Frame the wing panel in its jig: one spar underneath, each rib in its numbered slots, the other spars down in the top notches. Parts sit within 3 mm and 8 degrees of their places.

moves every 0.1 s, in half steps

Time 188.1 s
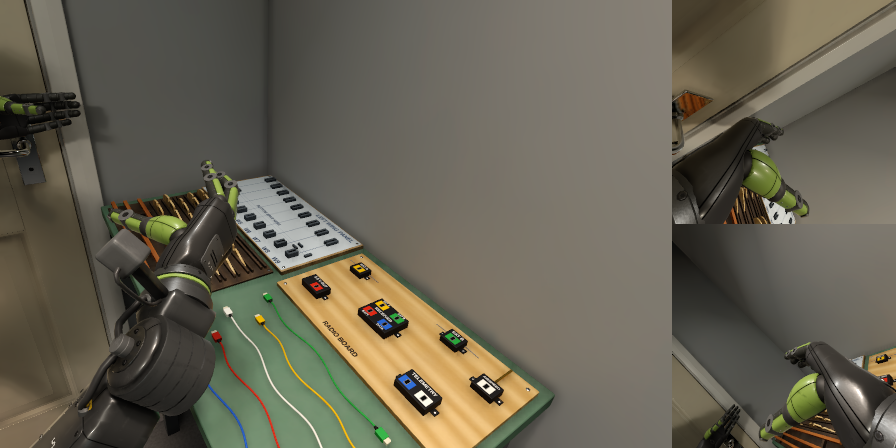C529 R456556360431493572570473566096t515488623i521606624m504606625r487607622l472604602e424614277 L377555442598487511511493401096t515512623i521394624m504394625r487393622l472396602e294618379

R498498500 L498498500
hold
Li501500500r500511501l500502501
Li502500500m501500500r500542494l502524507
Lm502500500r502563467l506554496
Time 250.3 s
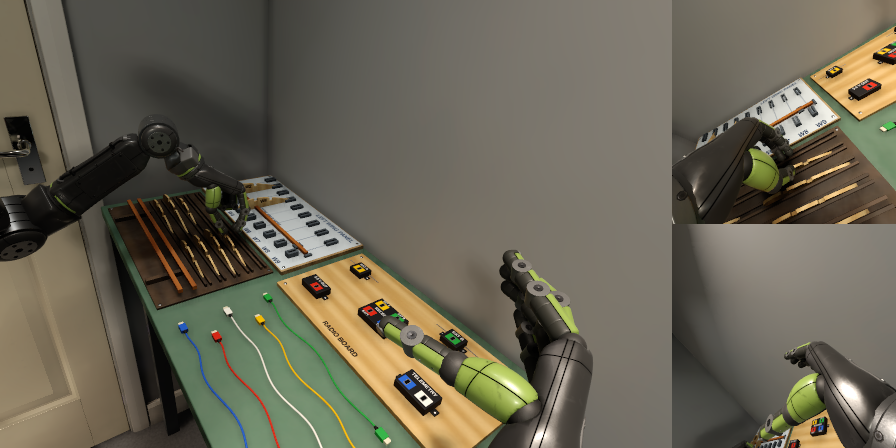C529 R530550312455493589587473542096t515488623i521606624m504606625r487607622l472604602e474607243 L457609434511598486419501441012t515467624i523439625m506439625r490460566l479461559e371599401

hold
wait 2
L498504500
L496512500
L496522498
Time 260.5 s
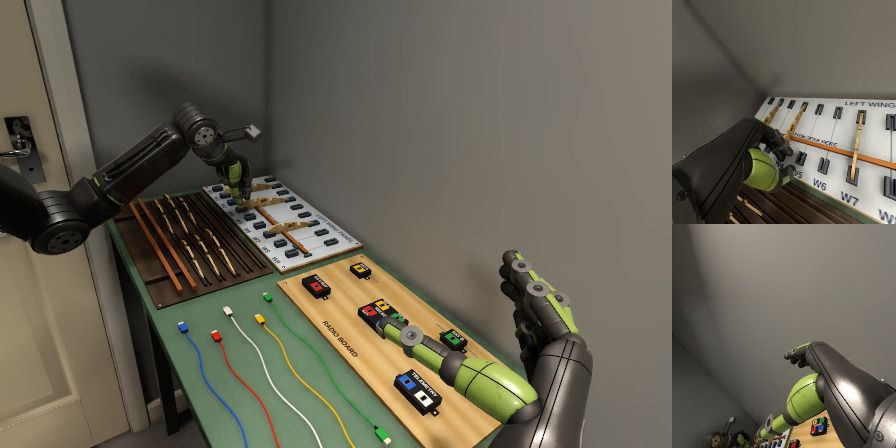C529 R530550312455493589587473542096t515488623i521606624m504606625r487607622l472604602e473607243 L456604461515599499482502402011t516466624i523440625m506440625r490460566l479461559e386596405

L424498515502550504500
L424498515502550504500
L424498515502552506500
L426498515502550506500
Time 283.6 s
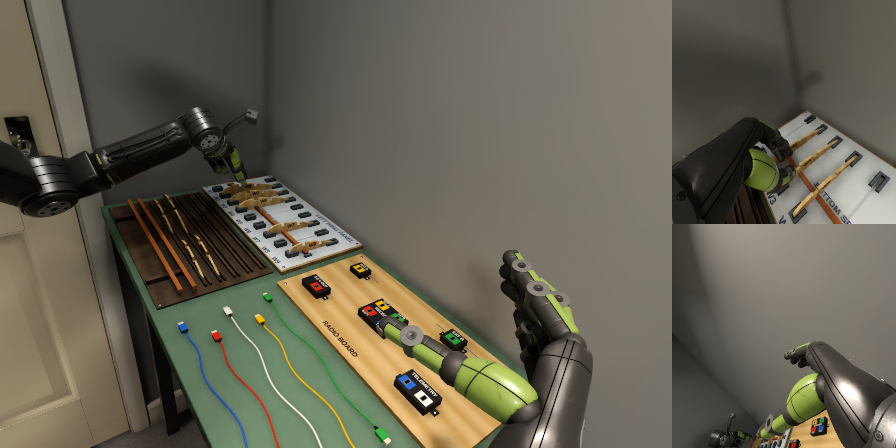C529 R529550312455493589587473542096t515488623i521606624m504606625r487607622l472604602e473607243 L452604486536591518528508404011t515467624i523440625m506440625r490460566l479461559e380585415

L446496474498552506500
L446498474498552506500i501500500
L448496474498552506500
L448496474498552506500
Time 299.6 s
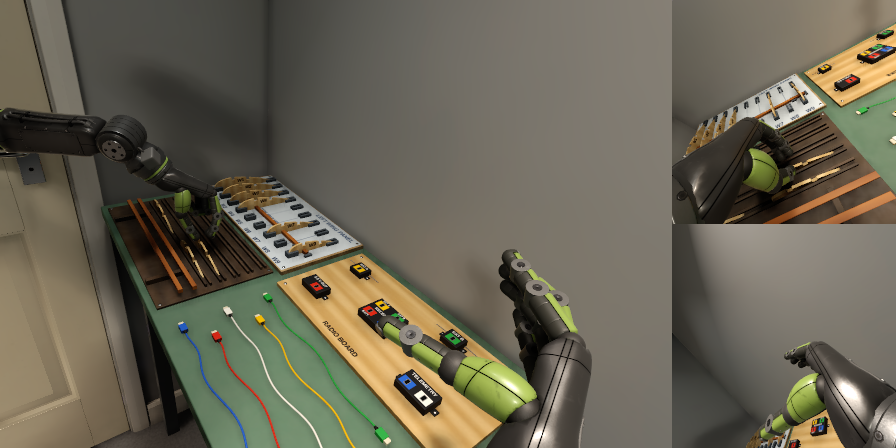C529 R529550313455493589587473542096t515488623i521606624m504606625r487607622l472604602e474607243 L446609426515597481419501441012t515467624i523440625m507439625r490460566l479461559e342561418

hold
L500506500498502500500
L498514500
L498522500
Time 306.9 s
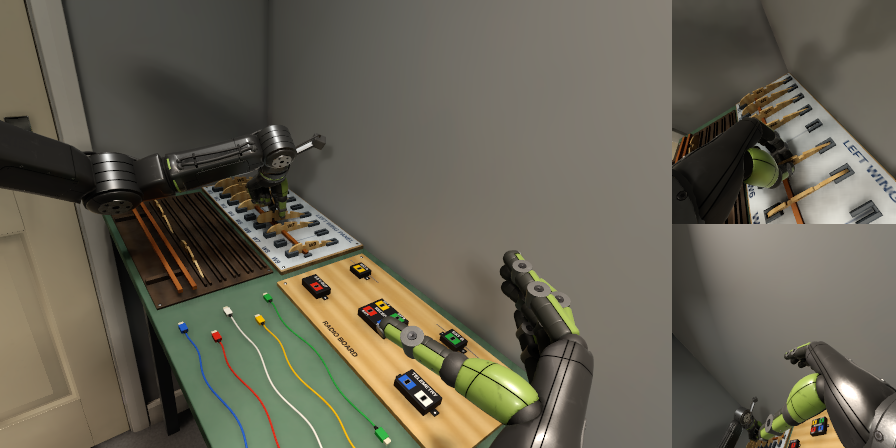C529 R530550312455493589587473542096t515488623i521606624m504606625r487607622l472604602e473607243 L480613464522597506553493416001t515462624i521446624m505447623r490460566l479461559e412579412

L496504496502500496500
L496506496504496496500
L498508498504496496500
L500506500
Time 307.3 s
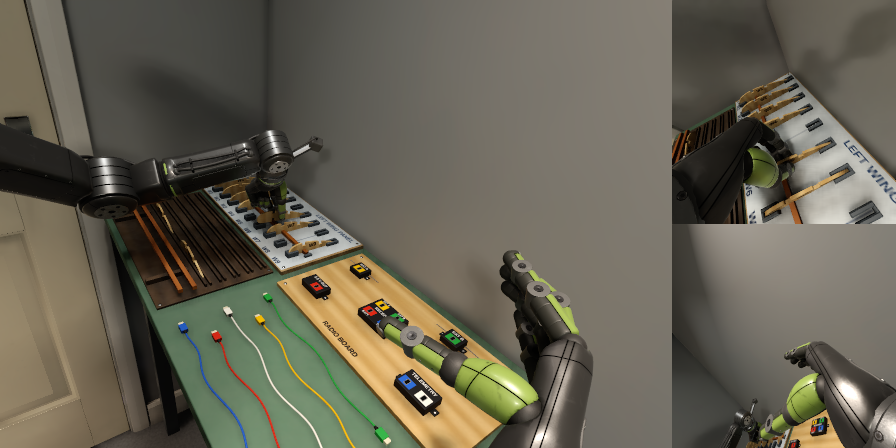C529 R530550312455493589587473542096t515488623i521606624m504606625r487607622l472604602e473607243 L480615464525596509555494417001t515462624i521446624m505447623r490460566l479461559e411581411

L498502500500500498500
hold
hold
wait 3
L496500500
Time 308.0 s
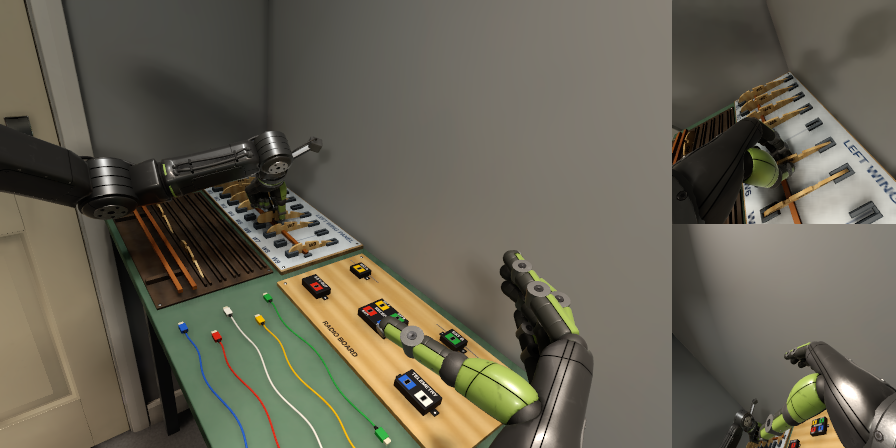C529 R530550312455493589587473542096t515488623i521606624m504606625r487607622l472604602e473607243 L480615464525596509555494417001t515462624i521446624m505447623r490460566l479461559e410581411

hold
hold
hold
L498496498
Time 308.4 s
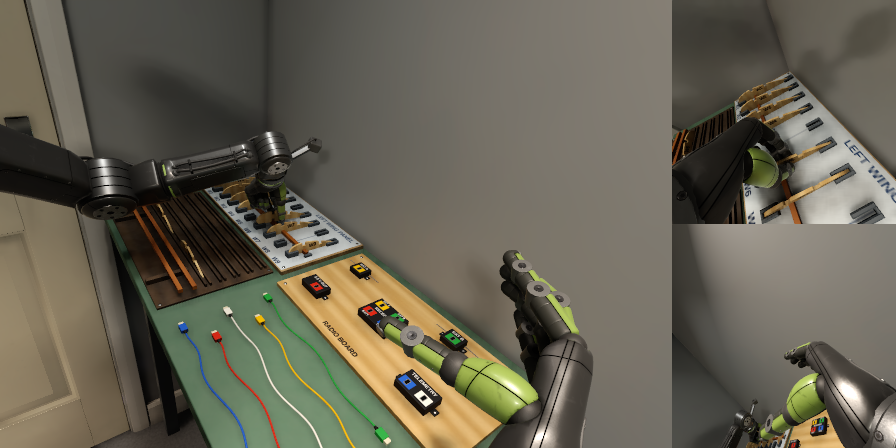C529 R530550312455493589587473542096t515488623i521606624m504606625r487607622l472604602e473607243 L480615464525596509555494417001t515462624i521446624m505446623r490460566l479461559e410582411

L498492498
L498484500e500490508
L500476500
L498480500
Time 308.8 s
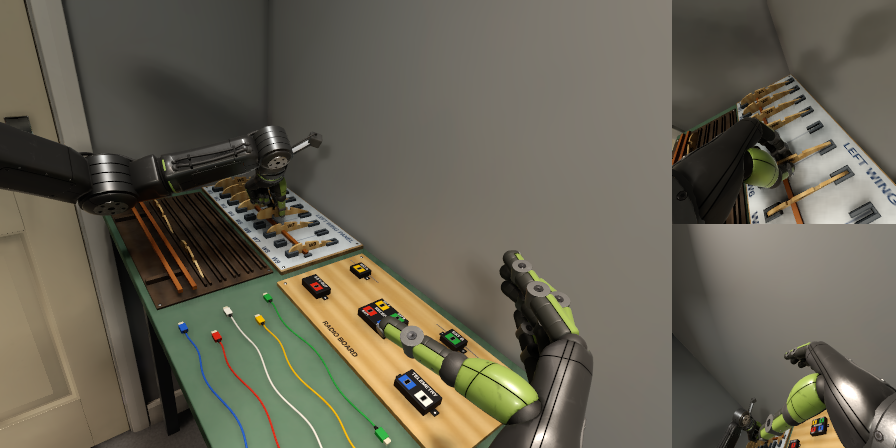C529 R530550312455493589587473542096t515488623i521606624m504606625r487607622l472604602e473607243 L480612464525596509555494417001t515462624i521446624m505446623r490460566l479461559e410580412

L498488498
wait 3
L498498500
hold
hold
L498504498506500498500
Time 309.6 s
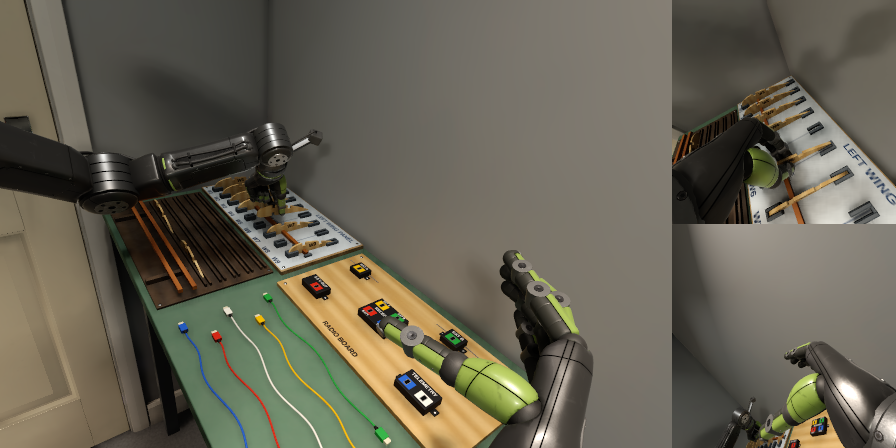C529 R530550312455493589587473542096t515488623i521606624m504606625r487607622l472604602e473607243 L480611464525596509555494417001t515462624i521446624m505446623r490460566l479461559e410580412

L498510496508500494500
L498508494506500496500
L498502496504500498500
L500500498500500500500
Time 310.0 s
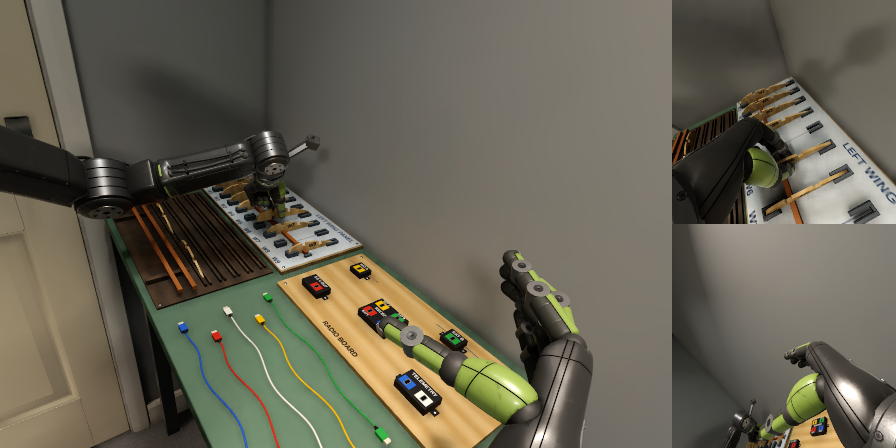C529 R530550312455493589587473542096t515488623i521606624m504606625r487607622l472604602e473607243 L480613463528595514555496416001t515462624i521446624m505446623r490460566l479461559e408582412

L498500500498500504500
L498500502496500504500
L500502502
L500502502
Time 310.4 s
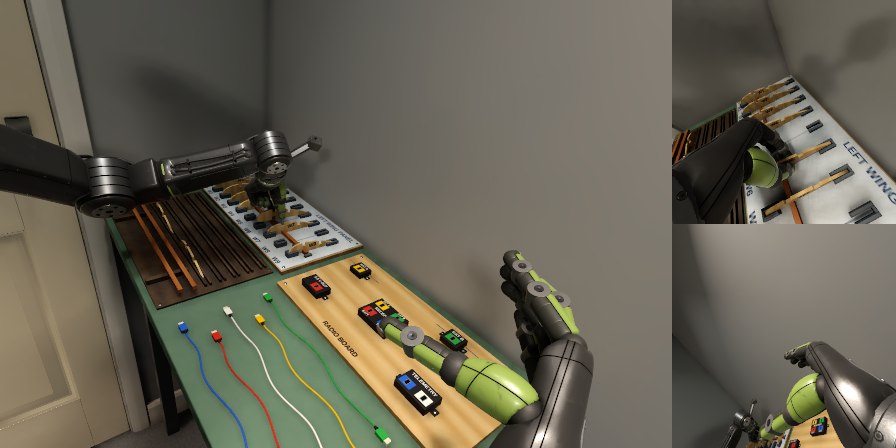C529 R530550312455493589587473542096t515488623i521606624m504606625r487607622l472604602e473607243 L480614464526596512555496416001t515462624i521446624m505446623r490460566l479461559e410581412

L498504502502502500500
L496504502502504498500
L496502502502504498500
L496502500502504498500
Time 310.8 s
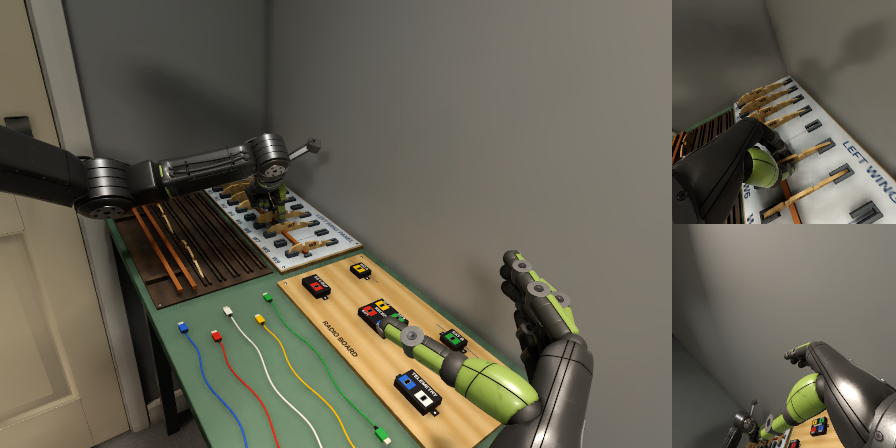C529 R530550312455493589587473542096t515488623i521606624m504606625r487607622l472604602e473607243 L480615464527596512553496415001t515462624i521446624m505446623r490460566l479461559e408582412

L496502498502502496500
L496500498502498496500
L498498498
L500498498500498500500
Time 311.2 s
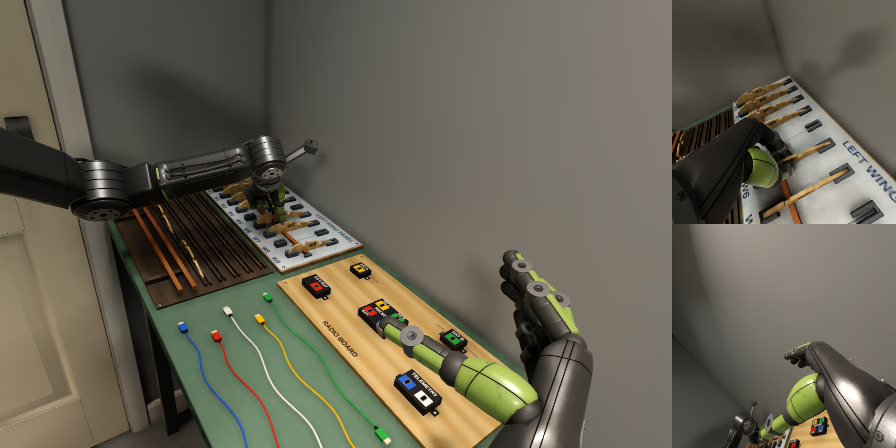C529 R530550312455493589587473542096t515488623i521606624m504606625r487607622l472604602e473607243 L480615464529595513553496415001t515462624i521446624m505446623r490460566l479461559e407583411

hold
hold
hold
hold
L498498500498500498500
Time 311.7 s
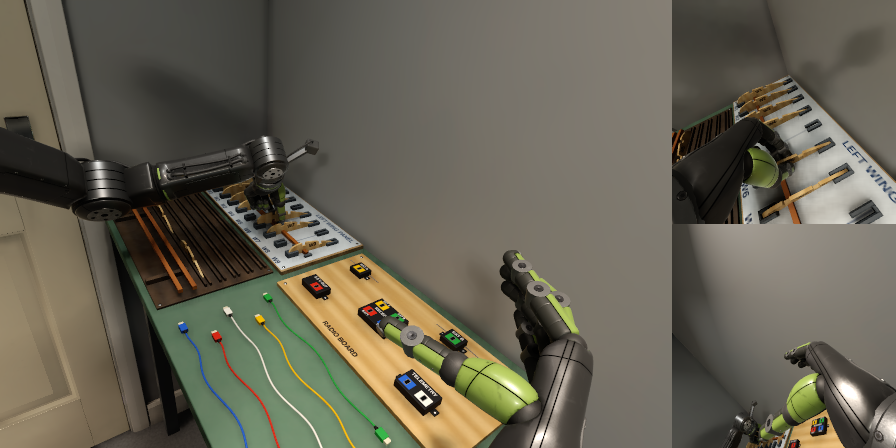C529 R530550312455493589587473542096t515488623i521606624m504606625r487607622l472604602e473607243 L480615464528595513553496415001t515462624i521446624m505446623r490460566l479461559e408583411

L496498500498502498500
hold
hold
L498500500
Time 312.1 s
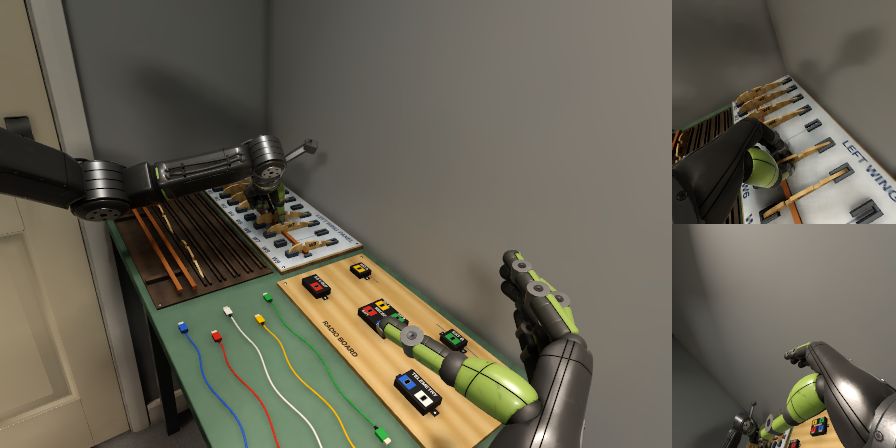C529 R530550312455493589587473542096t515488623i521606624m504606625r487607622l472604602e473607243 L480615464529595512552495415001t515462624i521446624m505446623r490460566l479461559e407583411

hold
hold
L498498498500498498500
hold
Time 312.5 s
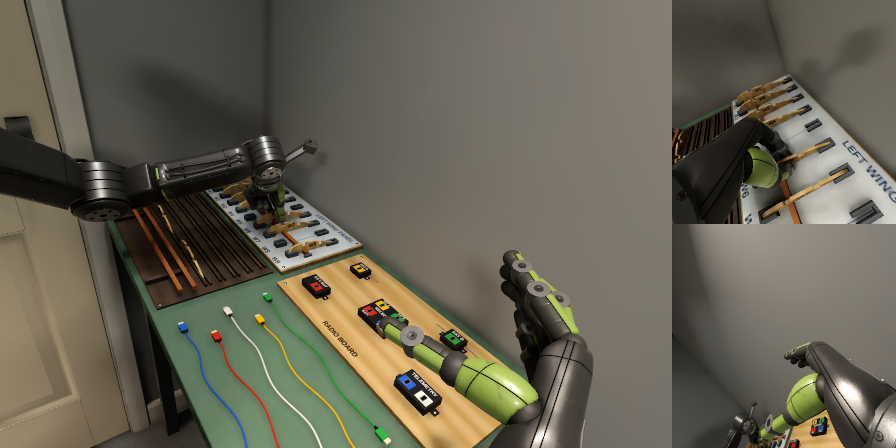C529 R530550312455493589587473542096t515488623i521606624m504606625r487607622l472604602e473607243 L480616464530595513553495415001t515462624i521446624m505446623r490460566l479461559e407583411

L498496498502498498500
L498496498
hold
hold
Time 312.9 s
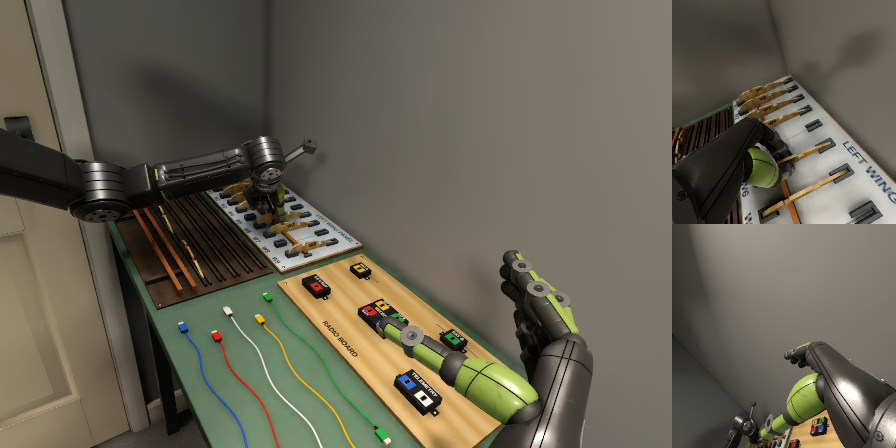C529 R530550312455493589587473542096t515488623i521606624m504606625r487607622l472604602e473607243 L480615464530594514554495416001t515462624i521446624m505446623r490460566l479461559e407583411

Le504504494
Le512516480
L500498498e518524468
Le522526464
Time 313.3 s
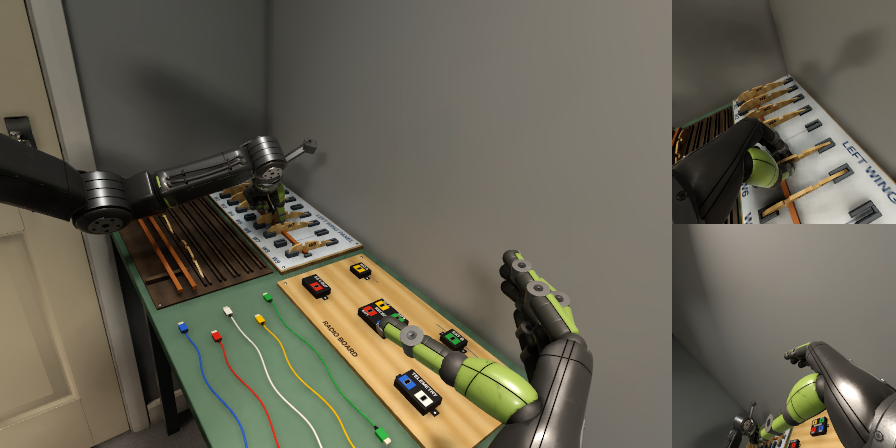C529 R530550312455493589587473542096t515488623i521606624m504606625r487607622l472604602e473607243 L480615464530594513554495416001t515462624i521446624m505446623r490460566l479461559e409587407

Le524524462
Le524520462
Le524516464
hold
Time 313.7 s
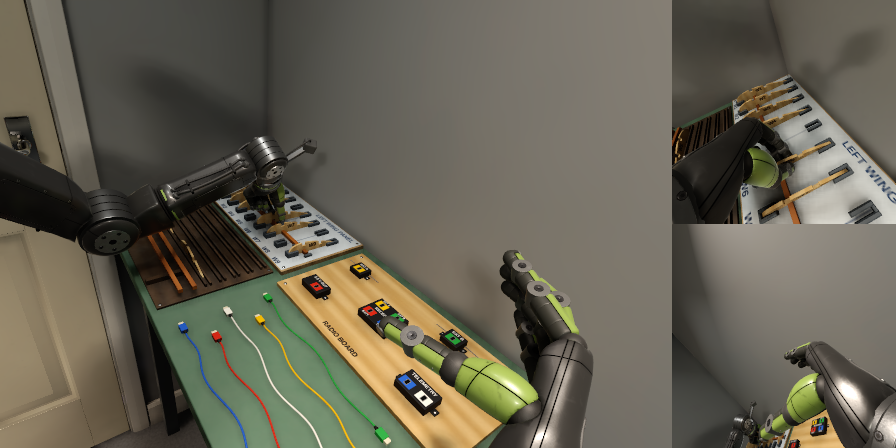C529 R530550312455493589587473542096t515488623i521606624m504606625r487607622l472604602e473607243 L480615464530594513554495416001t515462624i521446624m505446623r490460566l479461559e414591399

hold
hold
Lt500497499i500502499m500501499
Lt500499500i500501500m500501500
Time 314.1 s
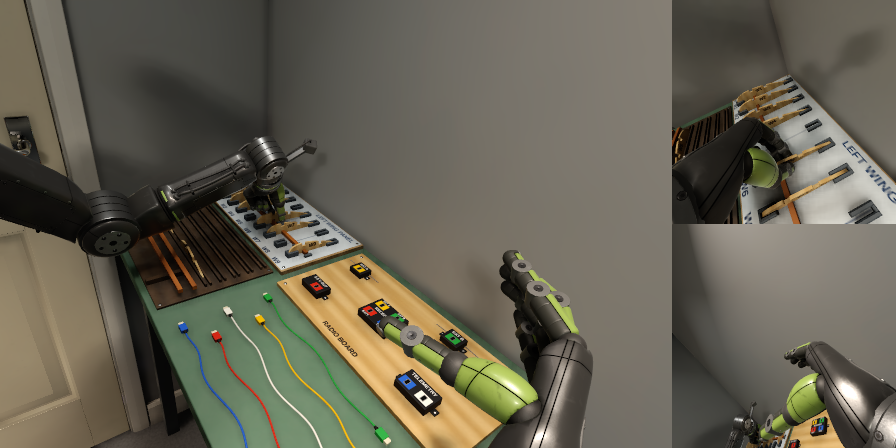C529 R530550312455493589587473542096t515488623i521606624m504606625r487607622l472604602e473607243 L480615464530594514554495416001t515462624i521446624m505446623r490460566l479461559e414591399

L498496498t500502500i500498500m500498500
L498494498t500503500i500497500m500497500
L498486500
L496474500500502500500t500503500
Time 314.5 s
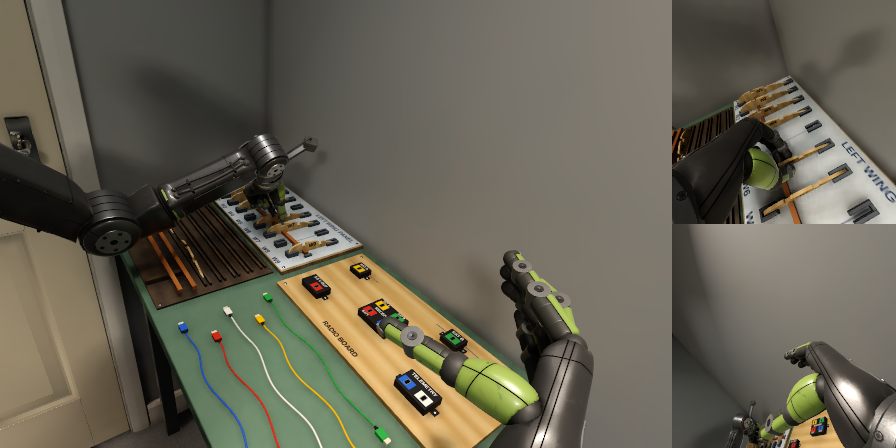C529 R530550312455493589587473542096t515488623i521606624m504606625r487607622l472604602e473607243 L480613464530594514554495416006t515465624i521443624m505443623r490460566l479461559e415591399

L484458500500508500500i501499501m500498501
L468450500500518500500t500502500i502498501m501497502
L446462500500532500500i502498501
L428478499500544500500i502498501
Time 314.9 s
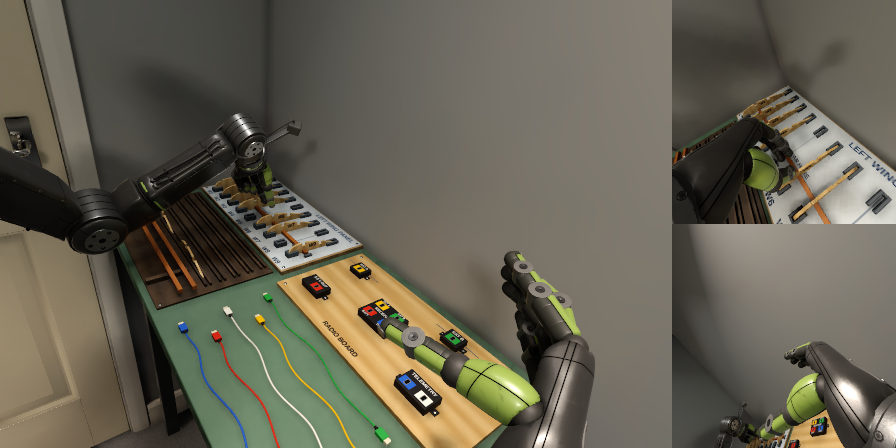C529 R530550312455493589587473542096t515488623i521606624m504606625r487607622l472604602e473607243 L471605463532594508537495407011t515467624i523441625m506440625r490460566l479461559e407593402

L418490501502550500500
L416496501502552500500m500499500
L418500499502552502500
L418500499502552502500
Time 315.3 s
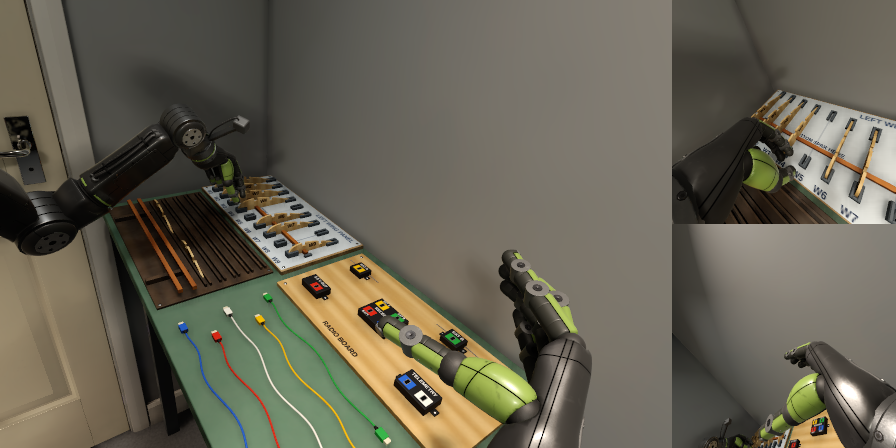C529 R529550312455493589587473542096t515488623i521606624m504606625r487607622l472604602e473607243 L453605463532595497498498400012t515467624i524440626m506439625r490460566l479461559e383597404

L418498499502552500500
L418498497502552500500
L420498497500552500500
L420496497500552500500
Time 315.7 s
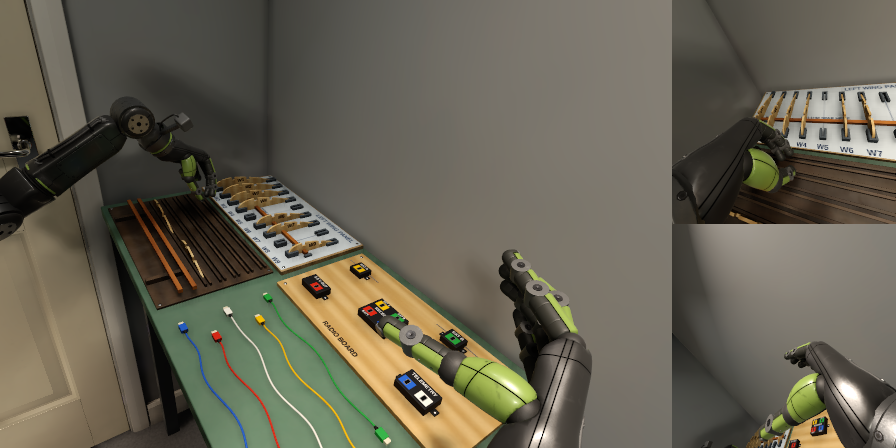C529 R529550312455493589587473542096t515488623i521606624m504606625r487607622l472604602e474607243 L435605462528595487460499409012t515467624i524440626m506439625r490460566l479461559e360594404

L420496497502552500500
L420498497502552502500
L426500497502550500500
L436504498502544500500
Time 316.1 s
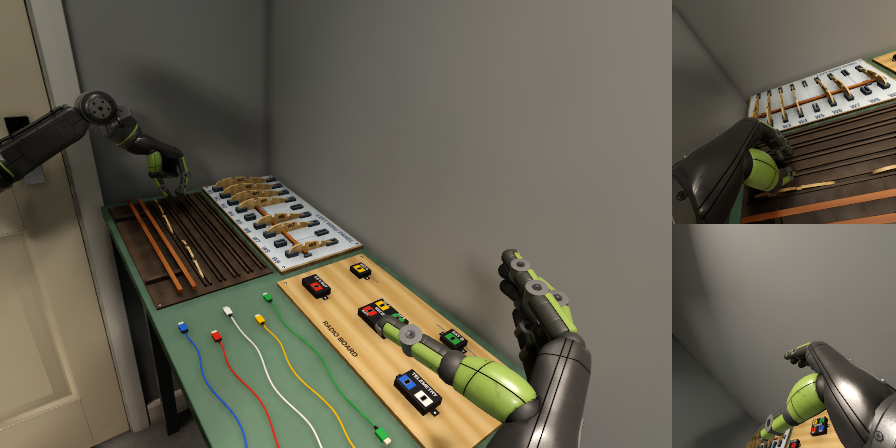C529 R529550313455493589587473542096t515488623i521606624m504606625r487607622l472604602e474607243 L418605462521595479428500430012t515467624i524440626m506439625r490460566l479461559e346588402

L450512496500534500500
L466518496500524500500
L482516498500512502500
L494508498500504502500
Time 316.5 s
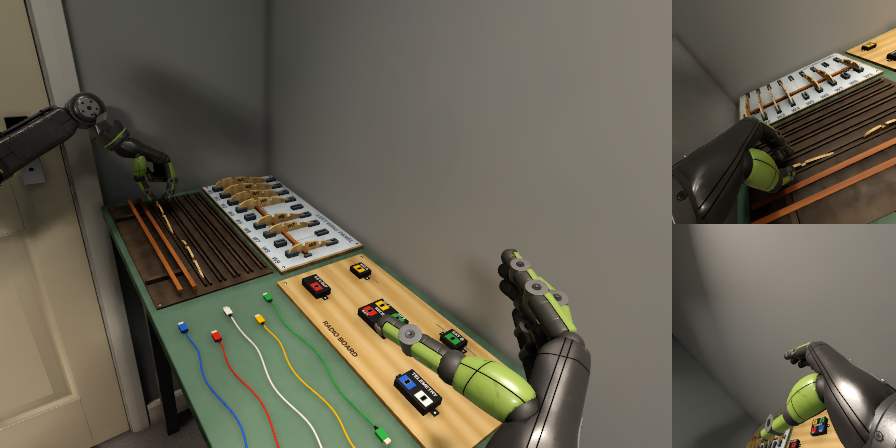C529 R529550313455493589587473542096t515488623i521606624m504606625r487607622l472604602e474607243 L411609462517596476419500442012t515467624i524440626m506439625r490460566l479461559e343586402

L500504498
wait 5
L502496498
hold
hold
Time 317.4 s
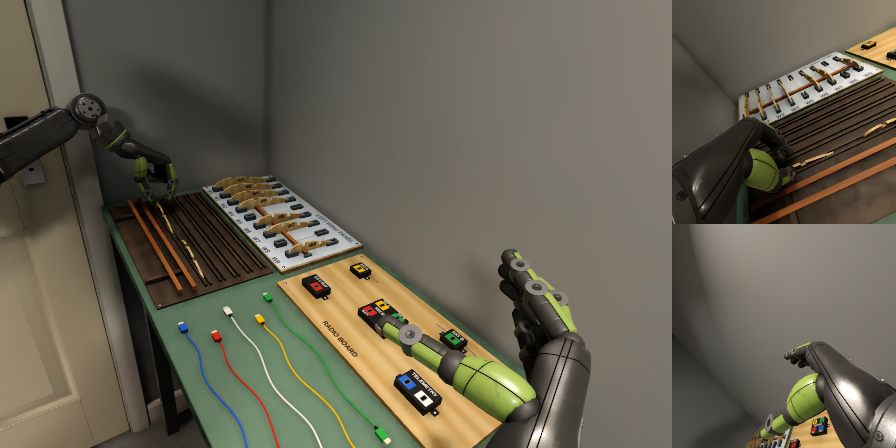C529 R529550313455493589587473542096t515488623i521606624m504606625r487607622l472604602e474607243 L412609462517596476419500442012t515467624i524440626m506439625r490460566l479461559e343587402

hold
L498504498
L498512500
L498522500
L500526498
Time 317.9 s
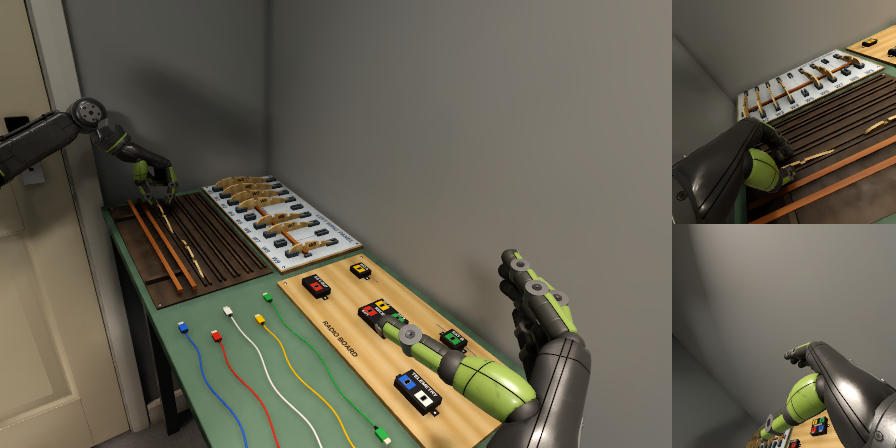C529 R529550313455493589587473542096t515488623i521606624m504606625r487607622l472604602e474607243 L411612462517596476419500442012t515467624i524440626m506439625r490460566l479461559e343587401

L500522498
L500512498
L500506498
L500504498
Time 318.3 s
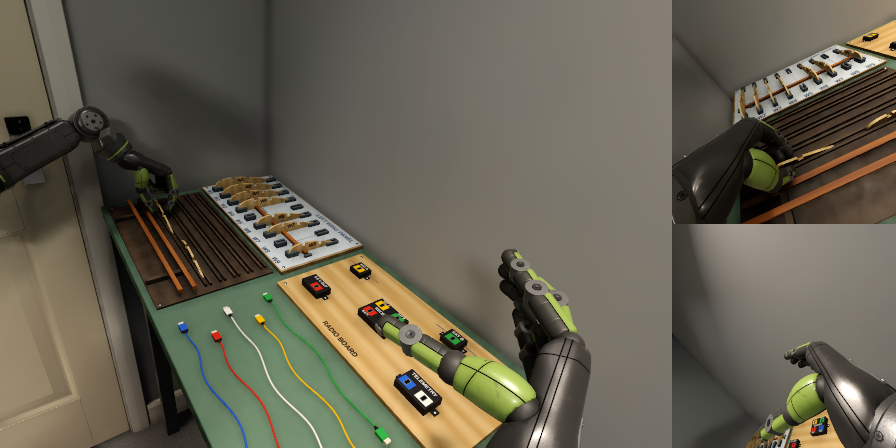C529 R529550313455493589587473542096t515488623i521606624m504606625r487607622l472604602e474607243 L411616462517596476419500442012t515467624i524440626m506439625r490460566l479461559e344589400

hold
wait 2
Lt500497500i499503499m499503499
hold
Lt500497500i499503499
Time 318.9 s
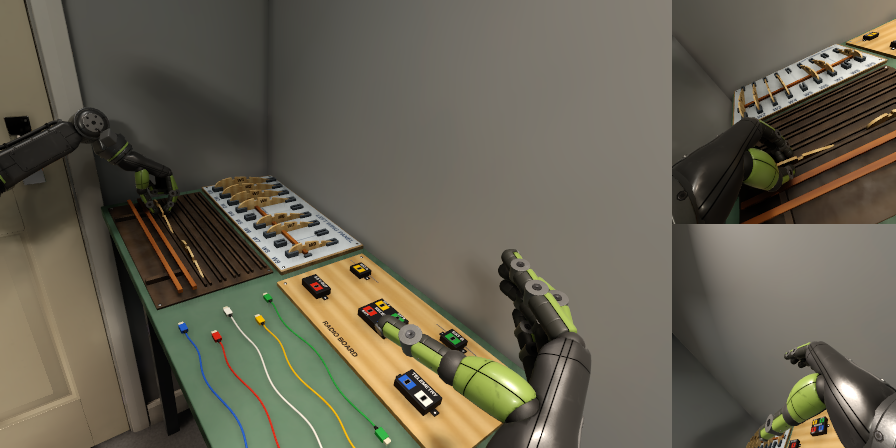C529 R529550313455493589587473542096t515488623i521606624m504606625r487607622l472604602e474607243 L411616462517596476419500442008t515465624i523442625m506442624r490460566l479461559e344589400

Lt500496499i499503499m499503499
Lt501496499i499503499
Lt501496499i499503499m500503499
Li499503499m500503499
